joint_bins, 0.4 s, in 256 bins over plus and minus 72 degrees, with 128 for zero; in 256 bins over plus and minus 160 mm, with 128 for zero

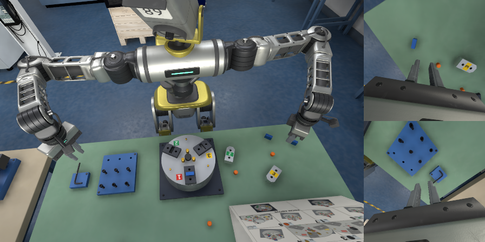R joints 79 98 -71 126 -84 96 -30, 289 -401 182, 0 0 -100, 86 -52 0, 20. L joints 95 105 -106 128 -98 82 -103, 262 415 87, 0 0 -100, 80 -60 0, 24. Torso joints 394. Base. Camera 610 -21 757, -59 0 -81, 9 99 -6

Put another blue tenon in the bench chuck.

128 128 128 128 128 128 128 46 124 134 123 117 125 119 105 56 128 128 128 128
